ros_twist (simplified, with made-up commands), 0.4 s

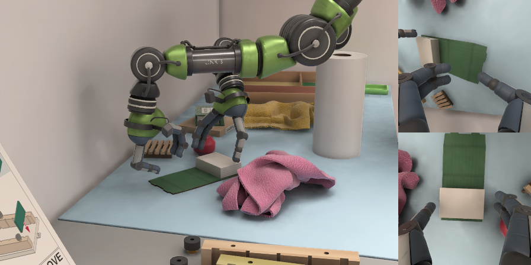R 519 237 54, 27 31 -91, 80 -61 3, 110, tips 0 -64 145, 12 63 147, -12 63 147. L 617 355 58, -33 -34 -88, 61 63 -47, 44, tips 0 31 131, 12 -31 133, -12 -31 132. Base. Camera 372 1554 504, 14 -95 -29, -99 -14 -1

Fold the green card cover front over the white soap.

right_twist: {linear: {x: 0.029, y: -0.020, z: 0.023}, angular: {x: 0.33, y: -0.44, z: 0.46}}
right_gripper: {position: 0.111}
right_thumb: {thumb_x: 0.000, thumb_y: 0.000, thumb_z: 0.000}
right_index: {index_x: 0.000, index_y: 0.000, index_z: 0.000}
right_middle: {middle_x: 0.000, middle_y: 0.000, middle_z: 0.000}
left_twist: {linear: {x: 0.000, y: -0.004, z: -0.023}, angular: {x: 0.00, y: 0.00, z: 0.00}}
left_gripper: {position: 0.043}
left_thumb: {thumb_x: 0.000, thumb_y: -0.005, thumb_z: -0.002}
left_index: {index_x: 0.000, index_y: 0.003, index_z: -0.002}
left_middle: {middle_x: 0.000, middle_y: 0.007, middle_z: -0.002}
cmd_vel: {linear: {x: 0.000, y: 0.000}, angular: {z: 0.000}}
